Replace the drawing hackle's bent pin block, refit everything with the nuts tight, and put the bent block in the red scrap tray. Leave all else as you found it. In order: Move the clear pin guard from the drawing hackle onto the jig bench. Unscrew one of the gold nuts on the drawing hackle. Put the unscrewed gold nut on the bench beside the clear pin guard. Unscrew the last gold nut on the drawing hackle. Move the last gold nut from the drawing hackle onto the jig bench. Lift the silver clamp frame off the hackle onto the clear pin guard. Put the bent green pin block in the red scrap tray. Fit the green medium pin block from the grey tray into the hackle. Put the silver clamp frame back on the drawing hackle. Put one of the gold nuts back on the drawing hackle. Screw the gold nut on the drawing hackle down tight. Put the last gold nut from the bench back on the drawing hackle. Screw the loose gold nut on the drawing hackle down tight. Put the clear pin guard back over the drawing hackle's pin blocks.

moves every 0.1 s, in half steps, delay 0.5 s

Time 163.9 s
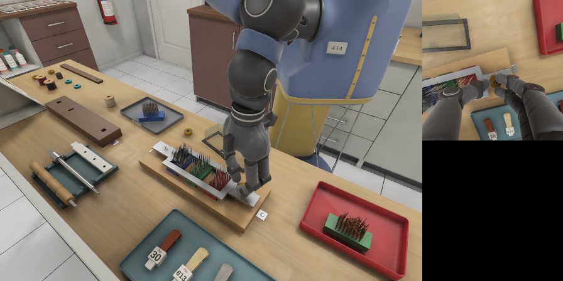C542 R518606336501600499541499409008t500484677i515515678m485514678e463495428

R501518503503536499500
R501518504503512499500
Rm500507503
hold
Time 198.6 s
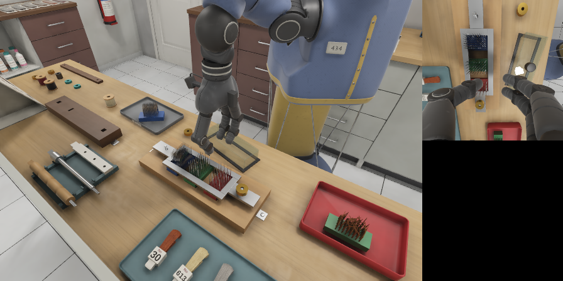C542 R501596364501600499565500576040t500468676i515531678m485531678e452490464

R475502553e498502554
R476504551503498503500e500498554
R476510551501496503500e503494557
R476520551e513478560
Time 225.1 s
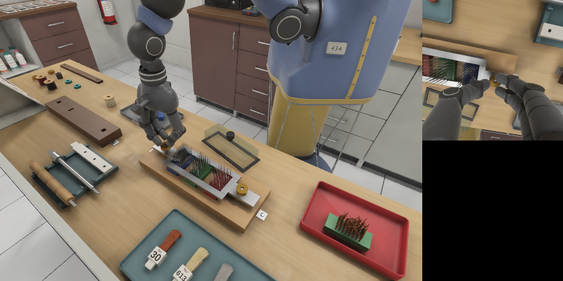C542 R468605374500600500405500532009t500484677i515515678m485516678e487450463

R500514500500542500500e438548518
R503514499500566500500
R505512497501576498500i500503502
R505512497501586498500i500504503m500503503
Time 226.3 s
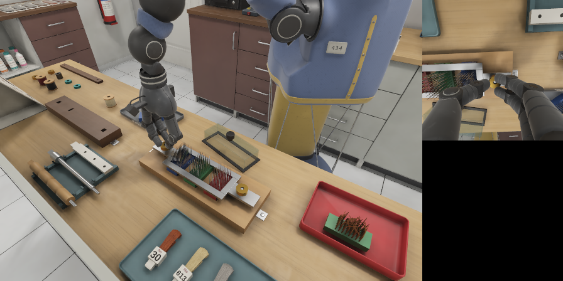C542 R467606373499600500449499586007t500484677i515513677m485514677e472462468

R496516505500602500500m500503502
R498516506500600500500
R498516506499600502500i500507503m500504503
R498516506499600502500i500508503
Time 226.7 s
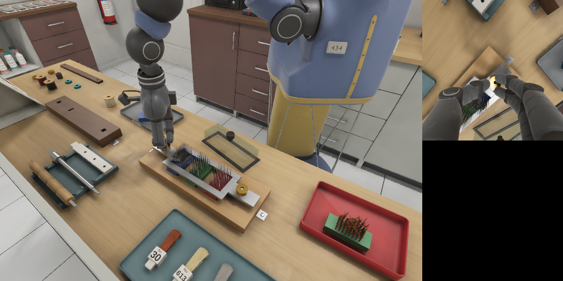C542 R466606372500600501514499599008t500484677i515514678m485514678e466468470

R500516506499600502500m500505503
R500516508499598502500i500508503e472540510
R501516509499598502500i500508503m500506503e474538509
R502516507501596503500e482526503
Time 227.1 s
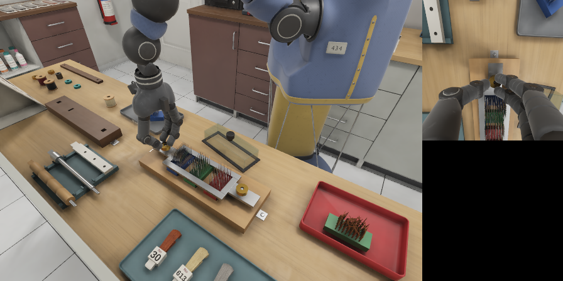C542 R465606373500600501583499555007t500484677i515514678m485514678e460475473

R504516508502592501500i500509503e488520498
R504516508502590501500m500507503e485524502
R504516508502594501500
R506516508502598501500m500508504
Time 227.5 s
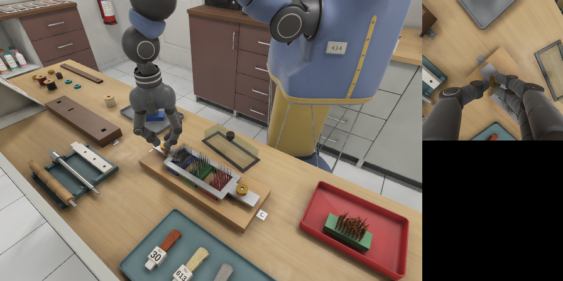C542 R465606374501600500600499495007t500484677i515514678m485513678e455482477

R506514506504598501500i500510504m500509504
R506514506504596501500
R509516505504596501500i500510504m500509504
R507516504502596501500i500510504m500509504
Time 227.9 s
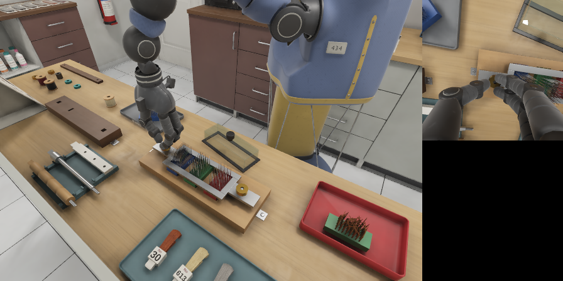C542 R465606375501600499574499433007t500484677i515514677m485513677e452486479

R508516502503596499500m500509504e485530493
R508516502503594499500i500511504
R508516500504594499500m500510504
R508516500503586499500
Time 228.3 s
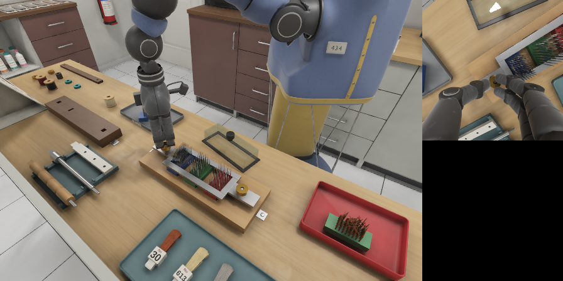C542 R466606375500600499503499400008t500484677i515514677m485514677e449492480

R506516502503552499500
Rm500509504
R501516503501506496500
Rm500508504
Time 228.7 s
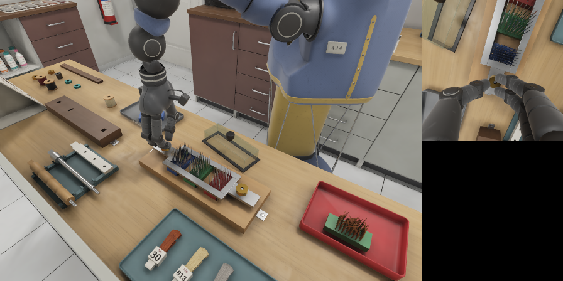C542 R467606375499600499445499417008t500484677i515514678m485515678e447496480

Ri500511504
R501514503503500499500e500502494
R503502503e512476495
R501490503501492498500e520462498
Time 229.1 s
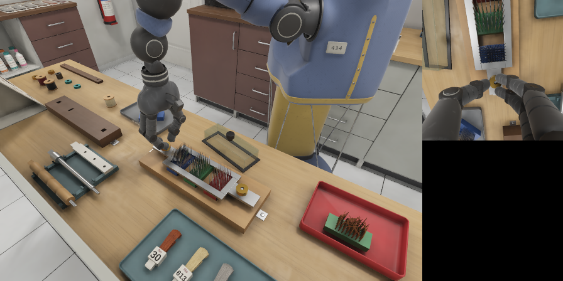C542 R468606375499600499427499432009t500484677i515515678m485516678e446498480

R499490502501458498500e516466501
R498492506500426500500i500498500m500503502e514474502
R498492506498412499500i500492497m500495498e512478502
R498492506498408499500i500491497m500493497e511480499
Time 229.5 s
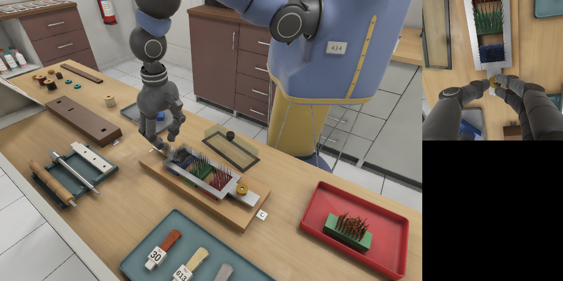C542 R468606375500600500428500431012t500484677i515519680m485518680e448495479

R497496503500406500500m500493496
R497498501500406500500i500497499m500496498
R496498499500404500500
R496496499498406499500e506492494
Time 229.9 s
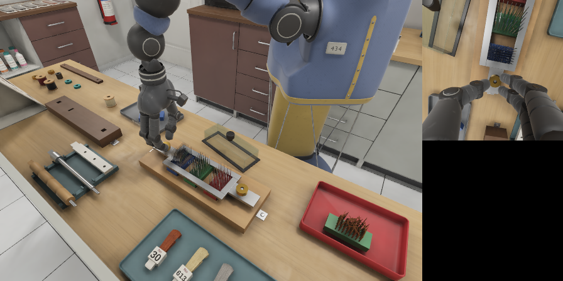C542 R467605375500600500467500406016t500484677i515521681m485522682e452487480

R497496501498412499500
R498498499498414499500
R499496497499410502500
R499496496499406502500
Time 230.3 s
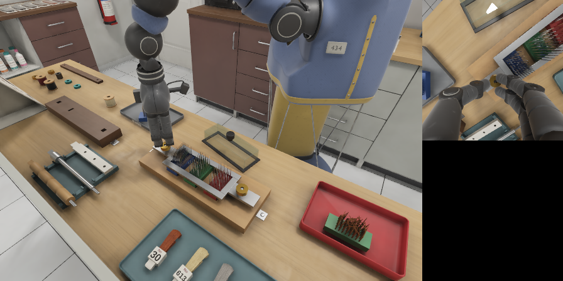C542 R466605375501600501537500407009t500484677i515516679m485515678e455482478

R501498496500404500500
R501498496498404499500
R501496496498404499500
R503496499498404499500
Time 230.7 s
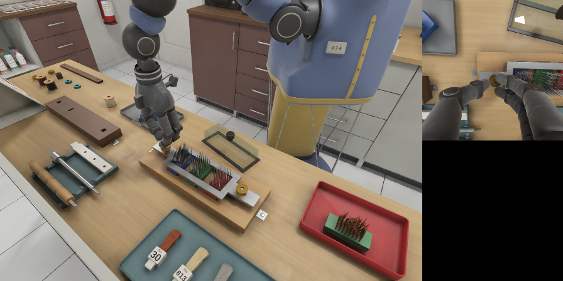C542 R465605375500600500591500459009t500484677i515516678m485515678e458477477

R505496497500402500500
R505496497500402500500
R505496497498400499500e527472481
R506498500498400499500
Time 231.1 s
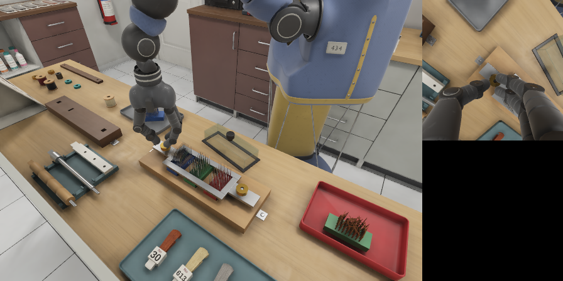C542 R465605374500600501597500522009t500484677i515516678m485515678e462472474

R508496500497400501500
R508496502498400499500
R508496502498400499500
R508498502498400499500
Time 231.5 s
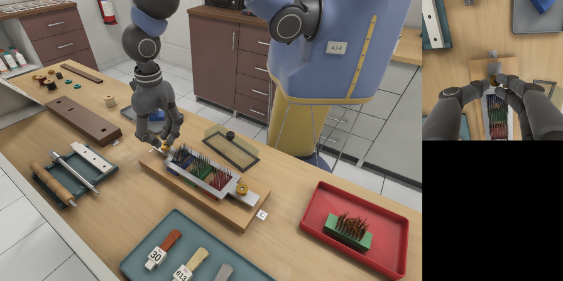C542 R465605373500600501556499583009t500484677i515516678m485515678e469465470

R507498504500398500500e532476478
R507496504500398500500e534474477
R505494506498400499500e531478480
R505496506498400499500
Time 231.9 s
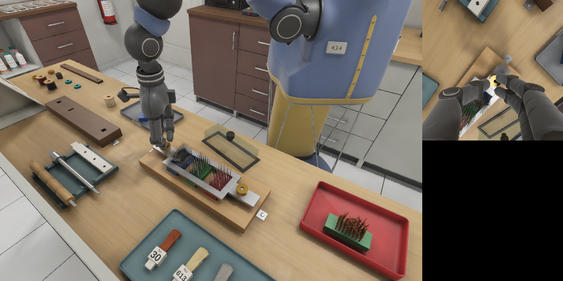C542 R467605372500600500483500599009t500484677i515516678m485515678e475458468

R504498508498400499500
R504498508500404500500
R502498507500410500500
R503506505498440499500e492508493
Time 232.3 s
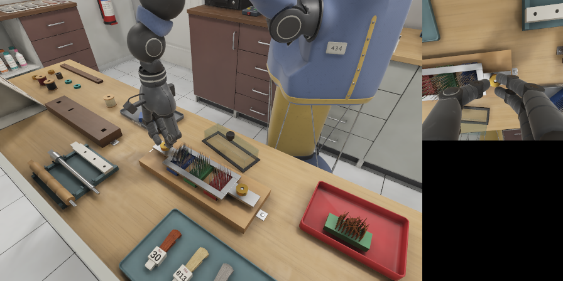C542 R468605373500600500414500551009t500484677i515515678m485515678e484452464

R503520505e453536509
R499518502500520500500e433550519
R502514501500554500500e441546515
R504512499501570498500e456538507
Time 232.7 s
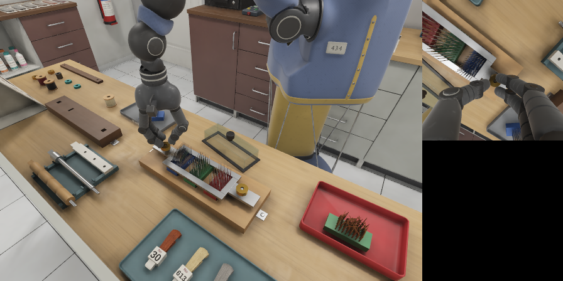C542 R468605374500600500401500490009t500484677i515515678m485515678e491447460

R505512497503580499500i500504502m500503502
R503512497501592498500
R503512497501598498500i500505503m500503503
R501512498501602498500
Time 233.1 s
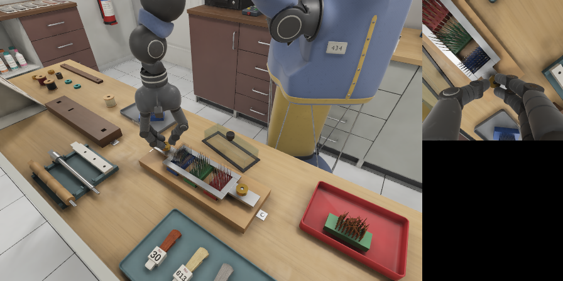C542 R468607374499600499400499499006t500484677i515512677m485513676e481453465

R499512497500602500500i500505503
R498514499498602499500
R497514501498604499500i500506503m500503503
R497514501498604499500e461544511
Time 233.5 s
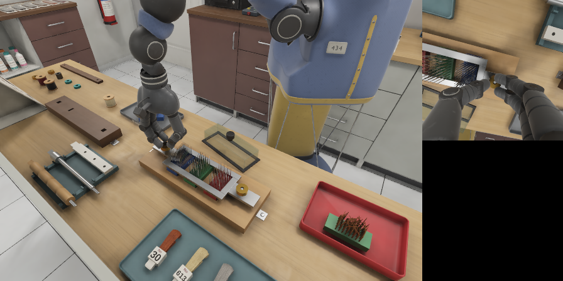C542 R468607373499600500420499560007t500484677i515513677m485514677e475459466

R497514501500604500500e464542508
R497514503500602500500i500506503e464544510
R498516506500600500500i500506503m500504503e462544513
R498514506499600502500i500507503e465544512
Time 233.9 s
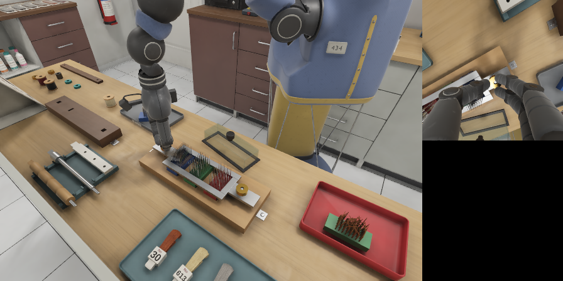C542 R467607373499600500483500599007t500484677i515513677m485514677e468466469

R498514506499600502500e465544512
R498516506499600502500i500508503m500505503e467544513
R500516506499600502500e469544511
R502516507499600502500m500506503e470544510
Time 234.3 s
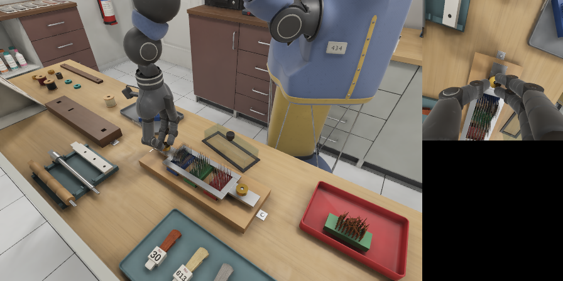C542 R466607373500600501556499583007t500484677i515513678m485514678e462472472

R502516507500598500500i500508503e472540508
R502516507502594501500m500507503e485522502
R502514507501590503500i500509503e490518499
R505514506501590503500m500508503e483528501
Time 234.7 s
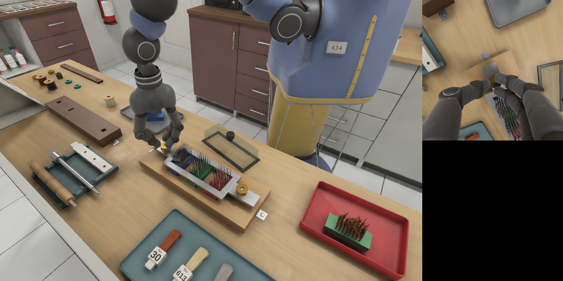C542 R465606374500600500599500515007t500484677i515514678m485513678e457479475

R505516506502596501500e479538502
R506514506502598501500i500510504m500509504
R506514506502598501500
R507514504504596501500m500509504
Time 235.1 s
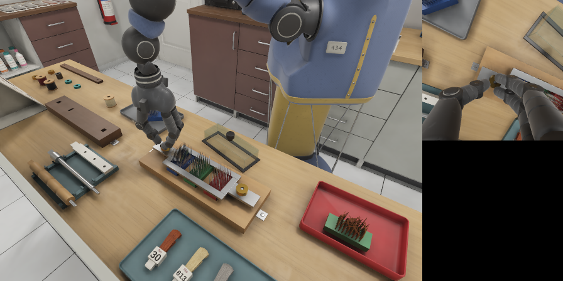C542 R465607375501600500586499448007t500484677i515514677m485513677e454483478

R507514504504596501500i500511504
R508514502502596501500m500510504
R508514502503594499500
R508514500503594499500i500511504e486528491
